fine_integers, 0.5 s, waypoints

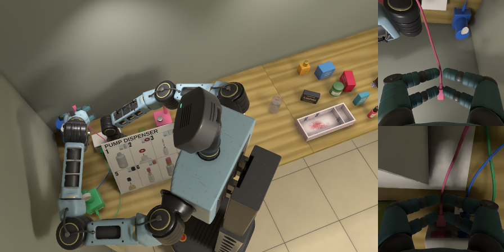R 517 -28 25, -8 6 -100, 66 75 -1, 3, tips 19 -10 109, 19 10 109, -19 13 110, -19 -13 111. L 596 17 385, 58 -48 -66, 63 77 0, 3, tips 19 10 109, 19 -10 109, -19 -11 109, -19 11 109. Base. Camera -97 356 1472, 24 -40 -89, -88 -46 -3
51745,-2813,2506,-10809,-28521,-416,312,1857,-963,10916,1857,969,10914,-1857,1283,11047,-1857,-1279,11051,59576,1724,38509,7803,21806,-3534,325,1858,990,10923,1857,-956,10901,-1857,-1052,10933,-1857,1059,10935,0,0,0

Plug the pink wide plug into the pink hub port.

51543,-2643,2506,-10802,-28523,-406,2875,1857,-2263,10916,1857,2269,10914,-1857,339,9266,-1857,-378,9251,59550,1767,38526,7795,21798,-3541,340,1858,994,10918,1857,-973,10909,-1857,1142,8550,-1857,-1137,8550,-20,12,2
